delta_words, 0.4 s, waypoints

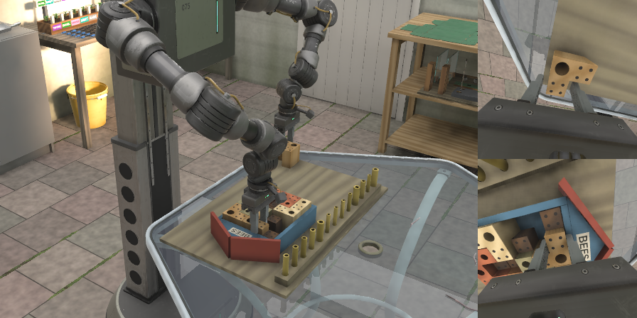R 65 965 1408, 1 100 1, -60 1 -80, 35. L 180 974 1949, 0 100 0, -55 0 -83, 53. Base. Camera 1772, 0 47 88, 100 -1 0

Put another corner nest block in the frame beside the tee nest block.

R down 2 tipaway 0 open 15 L down 1 near 1 close 42 B500500500
